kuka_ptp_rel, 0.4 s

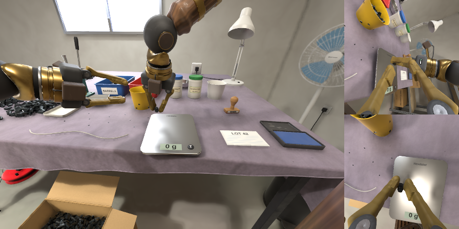R joints 119 40 38 114 75 52 125, 485 -263 866, 30 -11 -95, -73 -66 -16, 11. L joints 54 10 120 79 -80 -42 34, 505 -157 936, 4 -96 -29, -6 -29 95, 34. Torso joints 373. Camera 159 -58 1044, 68 -56 -48, -63 -77 1

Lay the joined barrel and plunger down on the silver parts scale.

R: PTP_REL {A1 -2.42, A2 -8.25, A3 -2.66, A4 5.88, A5 -16.20, A6 13.14, A7 17.11}
R: GRIP(0.0)
